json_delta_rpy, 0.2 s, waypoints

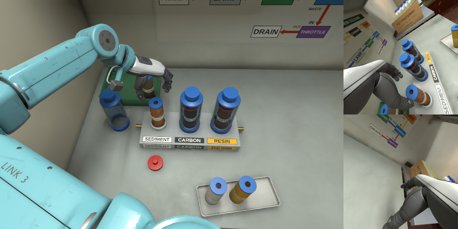R 460 -105 258, 0 0 -100, 100 0 0, 96, tips 15 -12 123, 21 106 124, 4 106 125. L 378 523 216, -1 -1 -100, -87 50 0, 62, tips 15 -9 124, 21 -85 125, 4 -86 125. Base. Camera 71 256 671, 48 32 -82, 53 -85 -2

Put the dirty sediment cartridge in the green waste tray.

{"right": {"position": {"x": -0.1, "y": 0.0, "z": 0.0}}, "left": {"position": {"x": 2.5, "y": 1.9, "z": -3.2}, "rotation": {"roll": 0.2, "pitch": -0.2, "yaw": 0.1}, "thumb": {"thumb_x": 0.1, "thumb_y": -0.4, "thumb_z": -0.1}, "index": {"index_x": -0.1, "index_y": 0.4, "index_z": 0.0}, "middle": {"middle_x": 0.0, "middle_y": 0.2, "middle_z": 0.0}}}
